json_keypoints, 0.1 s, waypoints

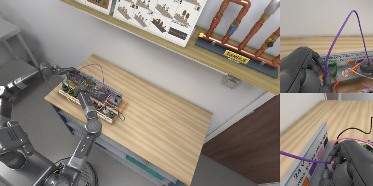R 683 -4 945, 65 2 -76, 3 -100 0, 4, tips 17 33 106, 18 62 108, 6 43 72, -10 40 62, -22 39 57. L 629 205 1034, 3 -70 -72, -100 -4 0, 2, tips 17 -34 106, 18 -56 109, 7 -45 63, -10 -43 56, -22 -42 51. Base. Camera 132 -484 2035, 53 19 -83, 48 -87 10
{"right": {"points": [604.1, -7.2, 1035.5, 682.3, 7.9, 944.9, 683.1, -16.5, 944.8], "thumb": [17.5, 32.9, 105.9], "index": [18.0, 61.8, 108.3], "middle": [6.0, 42.9, 72.3], "ring": [-9.6, 39.5, 62.1], "little": [-21.6, 39.3, 56.7]}, "left": {"points": [625.8, 288.5, 1119.9, 618.1, 204.3, 1034.1, 639.7, 205.1, 1034.1], "thumb": [17.2, -34.1, 106.3], "index": [18.4, -56.3, 108.6], "middle": [6.5, -44.9, 62.5], "ring": [-10.1, -43.2, 55.6], "little": [-21.9, -41.8, 50.9]}, "base": [0.0, 0.0, 0.000]}

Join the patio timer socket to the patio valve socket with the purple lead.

{"right": {"points": [604.6, -6.0, 1035.9, 681.9, 8.4, 944.4, 682.8, -16.0, 944.6], "thumb": [17.4, 33.1, 105.9], "index": [18.0, 61.7, 108.2], "middle": [5.7, 43.1, 73.0], "ring": [-9.7, 39.4, 64.1], "little": [-21.8, 40.1, 57.8]}, "left": {"points": [626.0, 288.2, 1120.6, 619.0, 204.7, 1034.0, 639.0, 205.5, 1034.0], "thumb": [18.8, -45.9, 99.8], "index": [21.5, -43.3, 99.6], "middle": [6.5, -44.9, 62.4], "ring": [-10.2, -43.5, 55.3], "little": [-21.3, -41.1, 51.0]}, "base": [0.0, -0.6, 0.000]}
